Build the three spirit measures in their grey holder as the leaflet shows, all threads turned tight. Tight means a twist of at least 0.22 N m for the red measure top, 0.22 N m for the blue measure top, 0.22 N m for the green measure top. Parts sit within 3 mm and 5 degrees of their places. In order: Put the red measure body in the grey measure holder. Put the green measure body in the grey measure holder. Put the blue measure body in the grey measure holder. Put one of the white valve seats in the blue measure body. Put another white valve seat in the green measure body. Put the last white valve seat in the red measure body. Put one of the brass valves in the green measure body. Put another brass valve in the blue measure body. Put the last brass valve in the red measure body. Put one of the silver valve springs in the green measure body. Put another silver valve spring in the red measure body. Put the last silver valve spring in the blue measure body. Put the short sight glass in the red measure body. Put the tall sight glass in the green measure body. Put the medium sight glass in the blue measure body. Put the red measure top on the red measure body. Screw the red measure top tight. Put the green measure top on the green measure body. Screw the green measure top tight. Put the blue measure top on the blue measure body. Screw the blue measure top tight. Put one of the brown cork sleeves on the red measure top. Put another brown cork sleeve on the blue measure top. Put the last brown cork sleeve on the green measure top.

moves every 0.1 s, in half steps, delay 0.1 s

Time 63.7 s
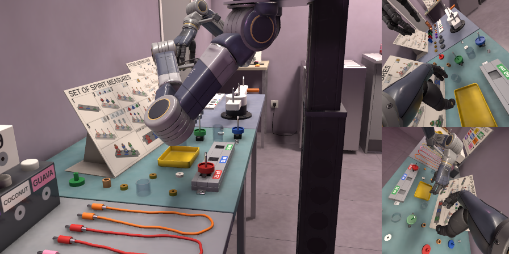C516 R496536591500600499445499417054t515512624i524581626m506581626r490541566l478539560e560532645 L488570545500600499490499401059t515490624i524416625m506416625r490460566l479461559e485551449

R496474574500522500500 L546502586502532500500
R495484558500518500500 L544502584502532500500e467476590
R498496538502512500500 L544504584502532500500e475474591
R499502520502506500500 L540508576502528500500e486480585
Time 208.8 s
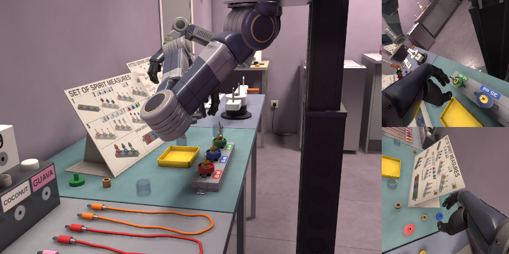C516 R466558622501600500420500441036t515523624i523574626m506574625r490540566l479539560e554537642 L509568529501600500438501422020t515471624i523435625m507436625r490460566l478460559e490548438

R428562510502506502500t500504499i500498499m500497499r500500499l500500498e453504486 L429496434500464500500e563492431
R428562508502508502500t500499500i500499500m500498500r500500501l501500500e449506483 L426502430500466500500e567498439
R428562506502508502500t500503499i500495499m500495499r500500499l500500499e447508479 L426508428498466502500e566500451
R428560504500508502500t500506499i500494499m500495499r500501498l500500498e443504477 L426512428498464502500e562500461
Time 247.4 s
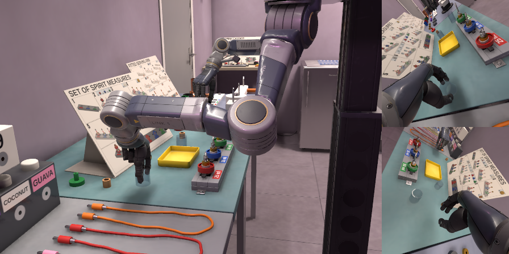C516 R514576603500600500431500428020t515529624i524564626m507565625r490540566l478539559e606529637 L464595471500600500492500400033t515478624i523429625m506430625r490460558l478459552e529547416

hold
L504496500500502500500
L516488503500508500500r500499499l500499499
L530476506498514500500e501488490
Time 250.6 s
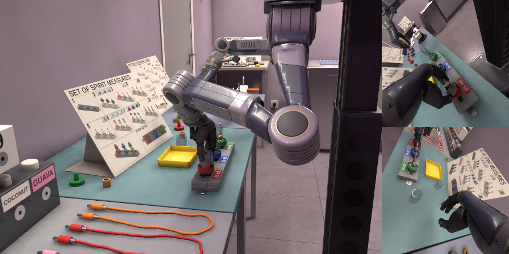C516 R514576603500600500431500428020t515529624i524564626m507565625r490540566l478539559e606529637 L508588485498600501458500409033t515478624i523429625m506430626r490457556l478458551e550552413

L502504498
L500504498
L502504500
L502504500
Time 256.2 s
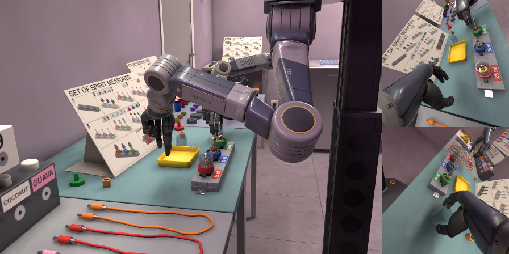C516 R523598577500600500466500406052t515513624i523580626m507580625r490540566l478539559e599539634 L481576473500600500526500404046t515484624i524423625m506423625r490460566l478461560e548550411

hold
hold
Rt500505500i500495500m500496500
Rt500506500m500495500
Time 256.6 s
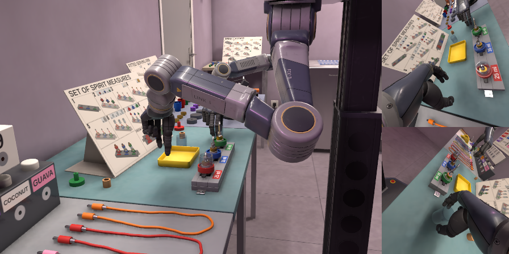C516 R523599577500600500466500406051t515514624i523579626m507580625r490540566l478539559e599539634 L481576473500600500526500404046t515484624i524423625m506423625r490460566l478461560e548550411

Rt500506500i500495499m500495500
Rt500505500i500493499m500495500
Rt500504500m500495500
Rt500504500m500495500
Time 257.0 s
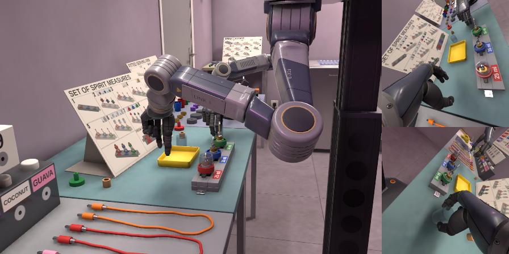C516 R523599577500600500466500406038t515520625i523572625m507574625r490540566l478539559e599539634 L481576473500600500526500404046t515484624i524423625m506423625r490460566l478461560e548550411

Rt500499500i500501500m500495500
Rt500501500i500501500m500499500
Rt501506499i500498500m500498499
Rt501513497i500495499m500497498r500501498l501500498
Rt501509499i500496500m500497499r500500497
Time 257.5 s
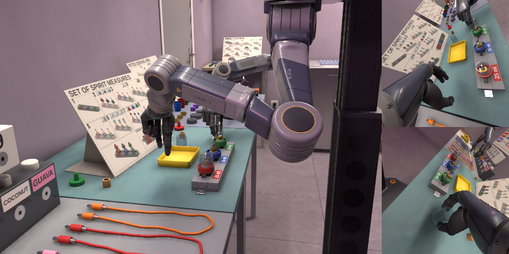C516 R523599577500600500466500406035t515521625i523571625m507571625r490540565l478539559e599539634 L481576473500600500526500404046t515484624i524423625m506423625r490460566l478461560e548550411

R502494500t500509498i500496499m499496499l501501497
R502486500i499495499m499495498r500500497e494490506
R502478498t500510498i499494499m500493498r500500497l501500498
R502474498l500500498
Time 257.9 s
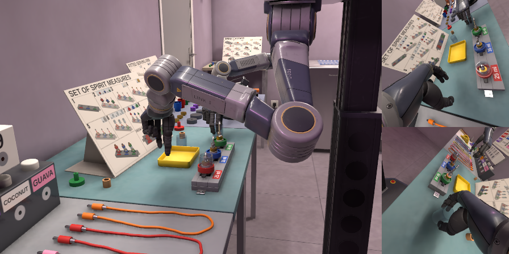C516 R523597577500600500466500406034t515522624i524571625m506571625r490540562l479540556e599538634 L481576473500600500526500404046t515484624i524423625m506423625r490460566l478461560e548550411

R502474500t501511498m500494499r500500497l500500498
R502476500t501512498l500500498
Rr500501497l500501498
R502496500l500501498
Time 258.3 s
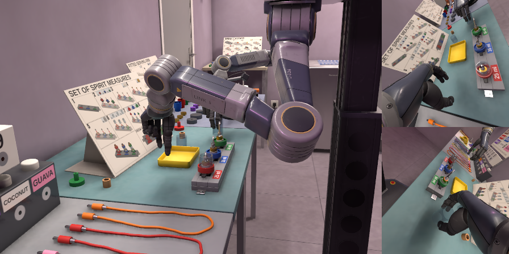C516 R523592577499600500466500406033t515522624i523571625m506571625r490540559l479540554e599536636 L481576473500600500526500404046t515484624i524423625m506423625r490460566l478461560e548550411

Ri499494499l500501498
Rt501512498r500501499
R502496498500498500500t501513497m500493498l500501499
R501484490500490500500i500493498r500501499
R501470480500482500500r500501499
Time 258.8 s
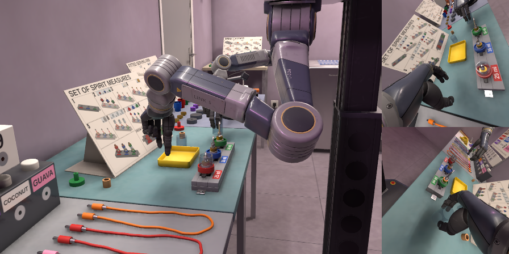C516 R523591577500600500467500406033t515522624i523571625m506571625r490541557l478541551e599536636 L481576473500600500526500404046t515484624i524423625m506423625r490460566l478461560e548550411

R500458464500474500500t501514497
R501450448500470500500r499502499
R501444438500472500500e420476510
R498438430500474500500
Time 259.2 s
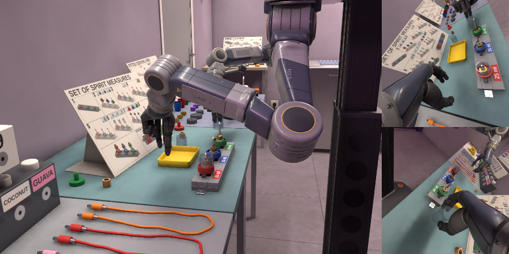C516 R523583569500600500484500401033t515522624i524570625m506570625r490542556l478542551e588533638 L481576473500600500526500404046t515484624i524423625m506423625r490460566l478461560e548550411

R498440424500476500500
R500446422500476500500
R500458426500472500500
R501472434500470500500e408484471
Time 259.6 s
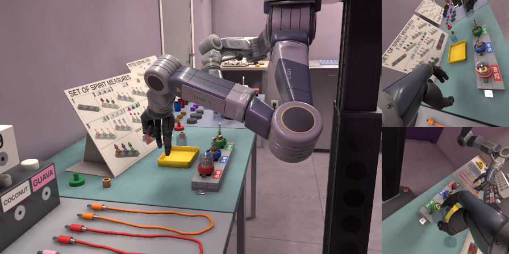C516 R523570553500600500504500400033t515522624i524570625m506570625r490543556l478542551e567529637 L481576473500600500526500404046t515484624i524423625m506423625r490460566l478461560e548550411

R501490448498474500500e430490472
R500506464498480500500
R501522482498488500500
R504536494500494500500
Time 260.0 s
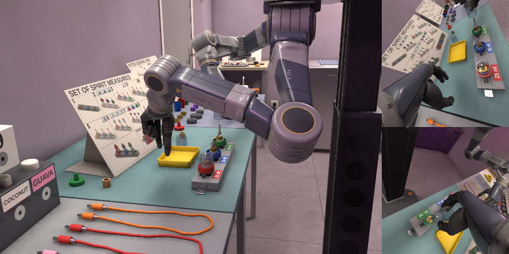C516 R522568540500600500525500403033t515522624i524570625m506570625r490543556l478542551e550528631 L481576473500600500526500404046t515484624i524423625m506423625r490460566l478461560e548550411

R504550500
R502556502
R502548502e512518497
R502534502
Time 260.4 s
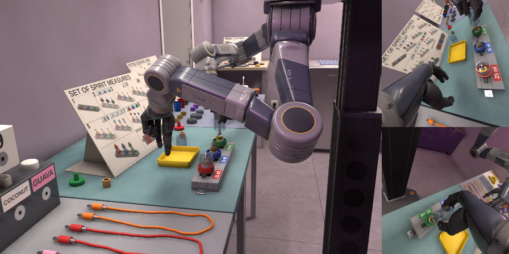C516 R522578540501600500526500404033t515522624i524570625m506570625r490543556l478542551e552532629 L481576473500600500526500404046t515484624i524423625m506423625r490460566l478461560e548550411

R502522500
R502512500
R502506500
R502504500
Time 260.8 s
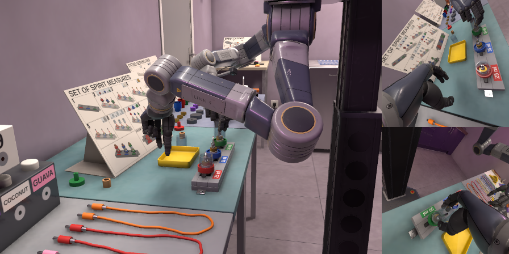C516 R522583540500600500527500404033t515522624i524570625m506570625r490543556l478542551e553534629 L481576473500600500526500404046t515484624i524423625m506423625r490460566l478461560e548550411

hold
R502500502
Rt502514497i498493499
hold
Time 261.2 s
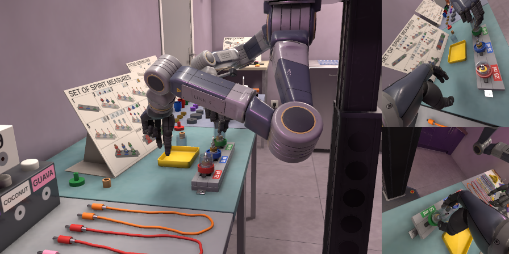C516 R522584540500600500526500404033t515522624i524570625m506570625r490543556l478542551e553534629 L481576473500600500526500404046t515484624i524423625m506423625r490460566l478461560e548550411

hold
R502500500
R502502500
R502504502
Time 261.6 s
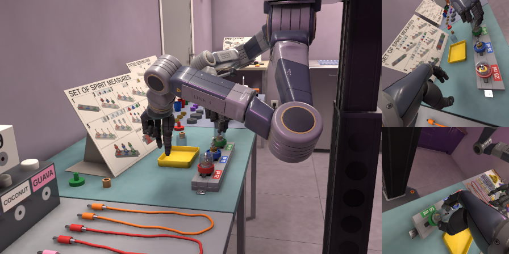C516 R522584540500600500526500404033t515522624i523570625m506570625r490543556l478542551e553535629 L481576473500600500526500404046t515484624i524423625m506423625r490460566l478461560e548550411

R502504502
R502504502
R502504500
R502504500
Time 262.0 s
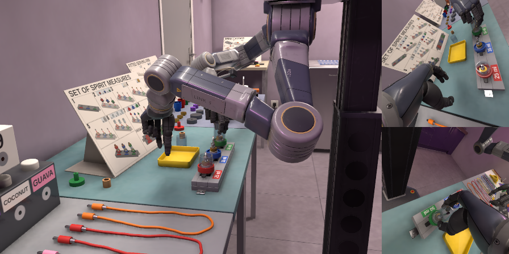C516 R522585540500600500526500404033t515522624i523570625m506570625r490543556l478542551e554535629 L481576473500600500526500404046t515484624i524423625m506423625r490460566l478461560e548550411

R502504500
R502504500
R502504500
hold
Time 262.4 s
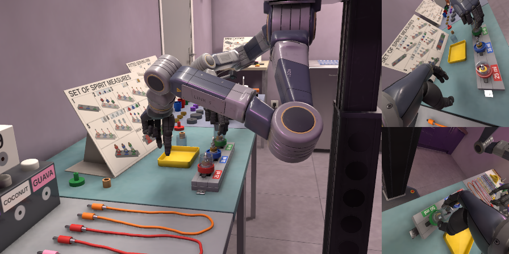C516 R522587540500600500526500404033t515522624i523570625m506570625r490543556l478542551e554536629 L481576473500600500526500404046t515484624i524423625m506423625r490460566l478461560e548550411

R502502502
hold
hold
hold
hold
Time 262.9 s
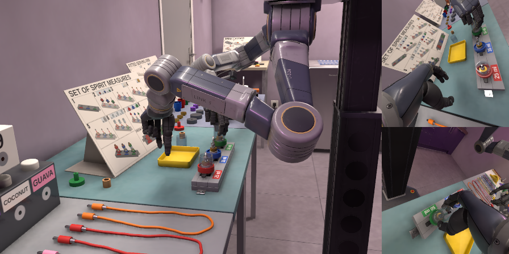C516 R522587540500600500526500404033t515522624i523570625m506570625r490543556l478542551e554536629 L481576473500600500526500404046t515484624i524423625m506423625r490460566l478461560e548550411

hold
R504500502
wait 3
Rt500507499i500496499m500496499
Rt501500500i500499500m500499500
Rt500498500i500502500m500502500
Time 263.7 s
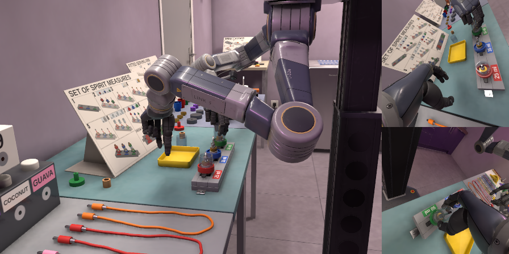C516 R522587541500600500526500404034t515522624i523570625m506570625r490543556l478542551e554536629 L481576473500600500526500404046t515484624i524423625m506423625r490460566l478461560e548550411

Rt500498500i500503500m500503500
Rt500497500i500505500m500504500
Rt500496500i500505500m500505500r500499502l500499501
R502500500t500497500r501496504l501498505
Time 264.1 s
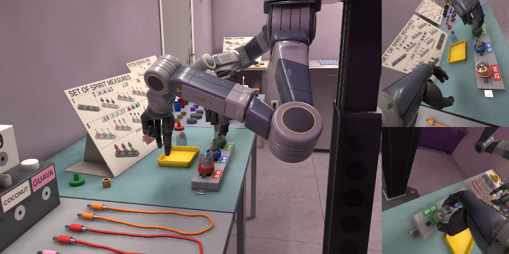C516 R522587541500600500526500404039t515519624i523573625m506573625r490543556l478542551e554536629 L481576473500600500526500404046t515484624i524423625m506423625r490460566l478461560e548550411

Rr500499505l500499503
Rr500499503l501498505
Rr500501505l501499504
hold
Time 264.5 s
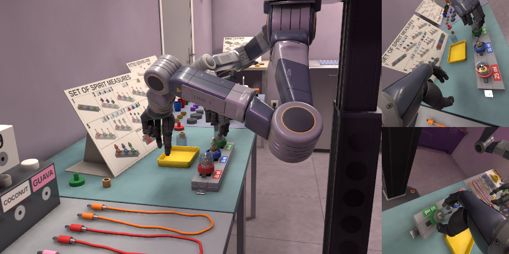C516 R522587541500600500526500404045t515516624i523577625m506577625r490541561l478540556e554536629 L481576473500600500526500404046t515484624i524423625m506423625r490460566l478461560e548550411

Rl501499502
Rr500500502l500500502
hold
hold
R502480500r500499501
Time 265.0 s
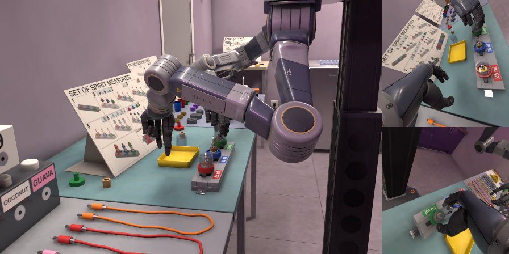C516 R522587541500600500526500404046t515516624i523577625m506577625r490541565l479539560e554536629 L481576473500600500526500404046t515484624i524423625m506423625r490460566l478461560e548550411

R502460500
R502448502e486474505
R500444502500498500500t500497500i500503500m500503500e484470507
R490456505500496500500
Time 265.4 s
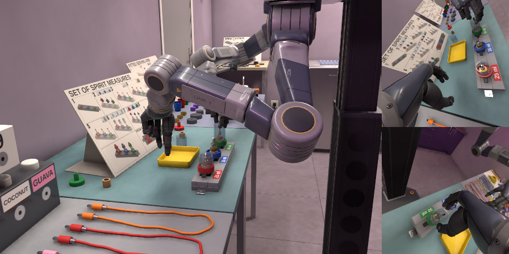C516 R522577541500600500527500404046t515516624i523577625m506577625r490540566l479539560e552531630 L481576473500600500526500404046t515484624i524423625m506423625r490460566l478461560e548550411

R476472509500492500500m500503500
R457488516500488500500
R439502525500484500500
R430516536500484500500e471492483
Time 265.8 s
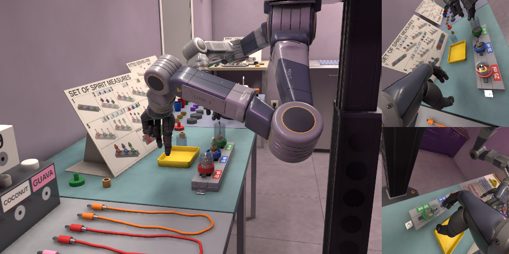C516 R515573543500600500534500406051t515514624i523580625m506580625r490540566l479539560e548529629 L481576473500600500526500404046t515484624i524423625m506423625r490460566l478461560e548550411

R426528544500486500500e473494483
R427540552500488502500e475500481
R431546554500488502500
R442544547500488500500
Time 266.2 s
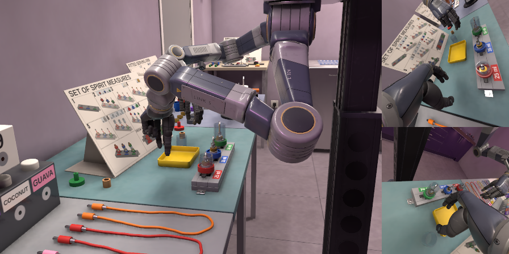C516 R496582555500600500545500410051t515513624i523580625m506580625r490540566l479539560e541529624 L481576473500600500526500404046t515484624i524423625m506423625r490460566l478461560e548550411

R454538538500490500500
R473534525502492502500
R491530512502494502500
R498520506
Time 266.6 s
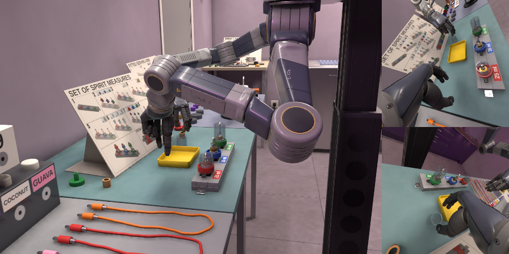C516 R489589561500600500550500413051t515513624i523580625m506580625r490540566l479539560e538530620 L481576473500600500526500404046t515484624i524423625m506423625r490460566l478461560e548550411

R502510502
R502504500
hold
R502500500
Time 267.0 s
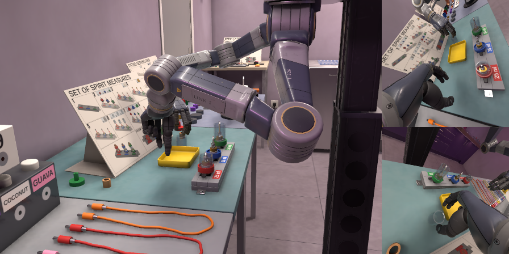C516 R489591561500600500551500414051t515513624i523580625m506580625r490540566l479539560e538531619 L481576473500600500526500404046t515484624i524423625m506423625r490460566l478461560e548550411

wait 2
R502506504e498496500
R502516506
R502528504
R502536502
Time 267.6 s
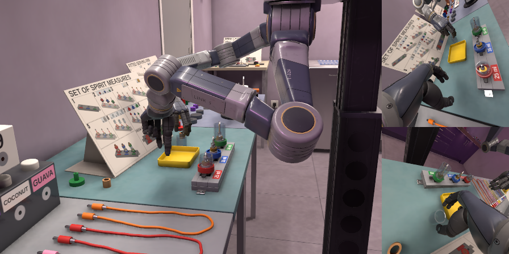C516 R489594562500600500550500414051t515513624i523580625m506580625r490540566l479539560e538532618 L481576473500600500526500404046t515484624i524423625m506423625r490460566l478461560e548550411

R504532500
R504524500
R502516500
R502510500
